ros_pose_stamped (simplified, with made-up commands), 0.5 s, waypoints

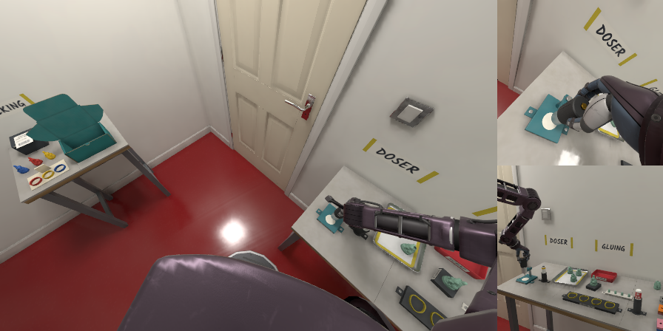R 428 -276 141, -1 0 -100, 82 -57 -1, 32, tips 12 17 105, 20 62 105, 5 62 105, -8 34 50, -18 34 45. Base. Camera 118 17 786, 52 17 -84, 30 -95 0
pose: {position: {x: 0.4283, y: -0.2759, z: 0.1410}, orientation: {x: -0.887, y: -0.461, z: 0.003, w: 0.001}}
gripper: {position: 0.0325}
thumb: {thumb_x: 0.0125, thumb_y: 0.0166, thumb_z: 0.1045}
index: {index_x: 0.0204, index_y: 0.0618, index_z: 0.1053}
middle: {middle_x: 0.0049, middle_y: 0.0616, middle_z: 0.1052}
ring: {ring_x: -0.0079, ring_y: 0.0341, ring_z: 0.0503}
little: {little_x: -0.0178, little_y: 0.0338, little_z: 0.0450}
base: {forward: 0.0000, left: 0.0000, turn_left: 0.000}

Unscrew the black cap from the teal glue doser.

pose: {position: {x: 0.4291, y: -0.2755, z: 0.1420}, orientation: {x: -0.521, y: -0.854, z: -0.002, w: 0.001}}
gripper: {position: 0.0177}
thumb: {thumb_x: 0.0140, thumb_y: 0.0377, thumb_z: 0.0994}
index: {index_x: 0.0184, index_y: 0.0508, index_z: 0.1033}
middle: {middle_x: 0.0049, middle_y: 0.0506, middle_z: 0.1020}
ring: {ring_x: -0.0081, ring_y: 0.0351, ring_z: 0.0478}
little: {little_x: -0.0179, little_y: 0.0350, little_z: 0.0426}
